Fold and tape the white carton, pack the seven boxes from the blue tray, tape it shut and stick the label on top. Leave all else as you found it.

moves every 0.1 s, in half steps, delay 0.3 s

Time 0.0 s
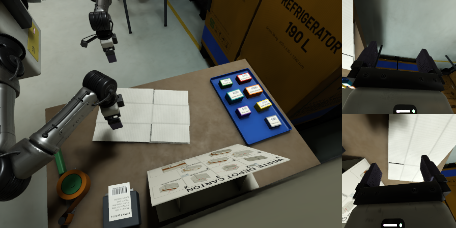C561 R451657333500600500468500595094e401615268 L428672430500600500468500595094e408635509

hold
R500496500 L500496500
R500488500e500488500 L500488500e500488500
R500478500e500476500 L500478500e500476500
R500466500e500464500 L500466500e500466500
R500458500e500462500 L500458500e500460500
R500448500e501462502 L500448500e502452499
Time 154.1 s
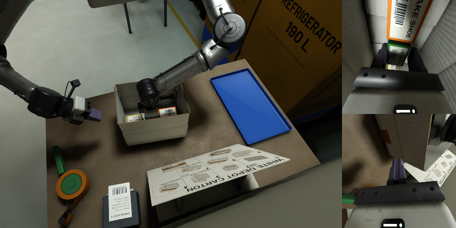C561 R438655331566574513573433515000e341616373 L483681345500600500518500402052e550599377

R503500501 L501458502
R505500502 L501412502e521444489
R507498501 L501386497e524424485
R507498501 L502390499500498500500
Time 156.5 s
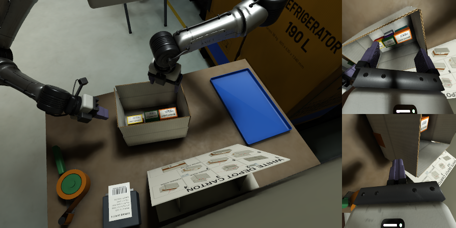C561 R444655333566574513573433515000e345619371 L499638357501599512594503466089e572575383

R507500501 L528512519504464498500
R505500502 L525520516504462498500
R505500502 L516530512505462497500
R505498502 L506532508505466497500
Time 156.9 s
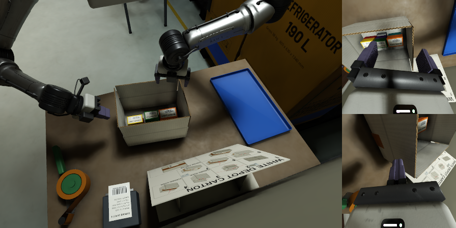C561 R446654333566574513573433515000e346620371 L506639362499599514600502492094e578576388

L502522504504478498500
hold
hold
hold
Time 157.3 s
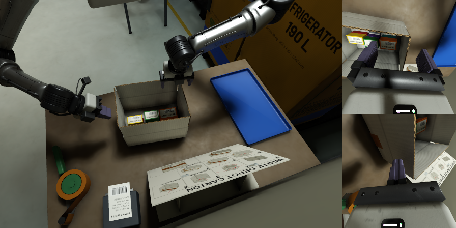C561 R447654333566574513573433515000e347620371 L508645364497598517598500517094e581579391

R504500498500502500500 L498514492
R509500495 L498528488
R511500494 L497536490
R513500495 L497532495
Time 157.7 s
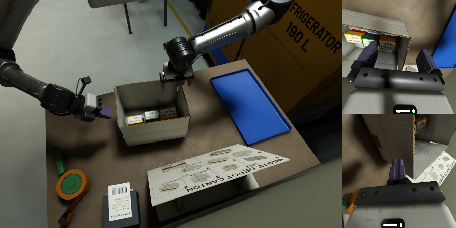C561 R447654333566574513573433515000e347620370 L509645364497598517598500519094e581580392

R521500500 L485522497
R530502505 L472508495
R535506506 L462502493e471500475
R535510506 L462506493
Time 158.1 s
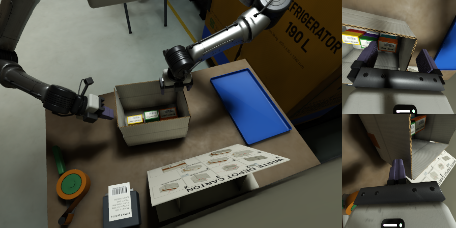C561 R450654332566574512573433514000e349622370 L508652362497598518598500519094e579584391

R535514506 L463510495
R533520507 L465514494
R531524506 L466520496
R528528505 L466524496
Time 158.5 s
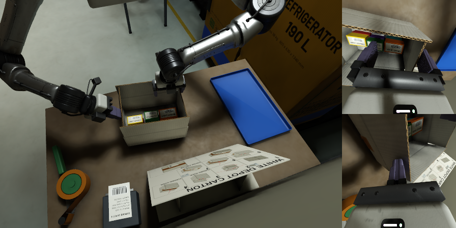C561 R456655334566574513573433514000e354625368 L501653360497598518598499519094e574585386

R522534504 L470526498499502503500
R518536504 L474526498
R514540504498500501500 L479526500
R509542504 L479526500
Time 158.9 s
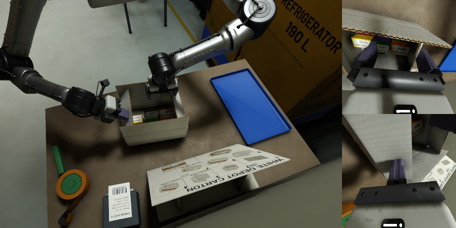C561 R463659335566574513573433514000e359629368 L494657359498598517598499519094e568588383

R504540503 L479528500
R498534501 L477530499
R494524501 L476534497
R493516499 L474534498
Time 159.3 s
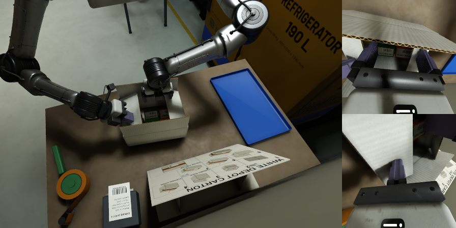C561 R466666335567574513572432514000e363632369 L490661358498599517598499518094e563591381

L474534498
L478534498
L488524499
L494510501
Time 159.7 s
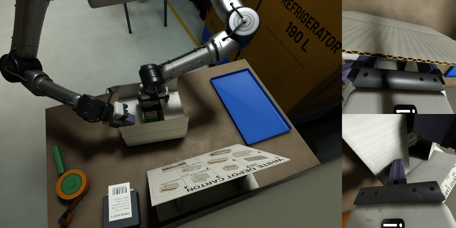C561 R466670335566574513572432514000e364633370 L485668358498598517598499518094e558596380

hold
hold
R494458497
R492416493
R493392488
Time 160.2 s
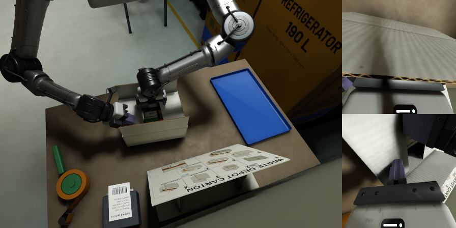C561 R466670335566574512573433514000e364634370 L484671357497599517598499518094e556599380

R496394484
R495408466
R497432443
R502472419500498500500
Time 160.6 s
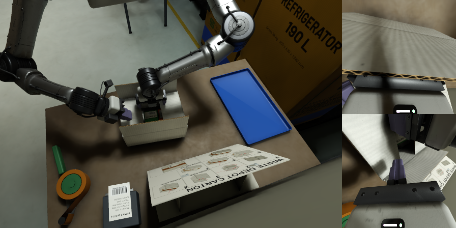C561 R465657334566574512573433514000e362629366 L483671357497599517598500518094e556599380

R506508415
R504528444
R500530484
R496524522
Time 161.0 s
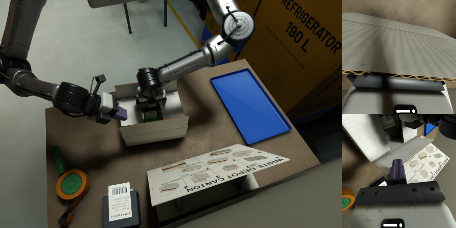C561 R465642323566574512573433515000e365624358 L483671357497599517598500518094e556599380

R491514546
R488514559
R487522561
R487532557
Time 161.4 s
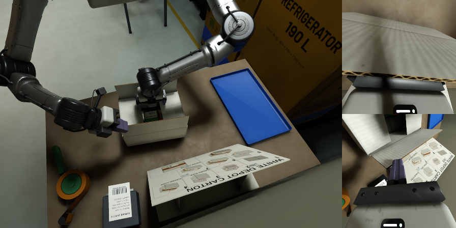C561 R465647317566574513573433515000e368625357 L483671357497599517598500518094e556599380

R488540554
R490546549
R490552541
R493556533
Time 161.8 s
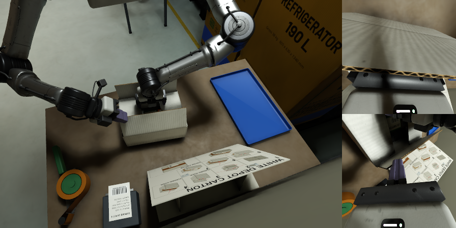C561 R463650328566574512572433515000e362626363 L483671357497598517598500518094e556599380

R494558526
R494562519
R497560511
R497540504
